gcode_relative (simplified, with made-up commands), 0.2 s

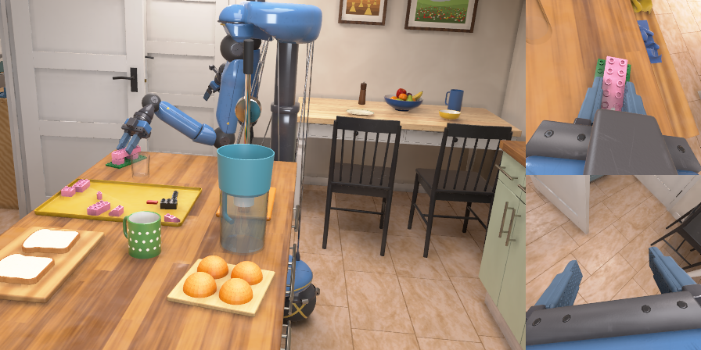R 311 -540 100, 43 -60 -67, -54 -77 34, 94. L 440 476 53, 25 70 -66, 94 -33 0, 30. Base. Camera -237 2289 599, 8 -95 -32, -99 -10 5

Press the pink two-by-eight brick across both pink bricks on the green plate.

T2 G91 G1 X0.1 Y0.0 Z-11.8 A-0.6 B0.3 C0.6 S0.0
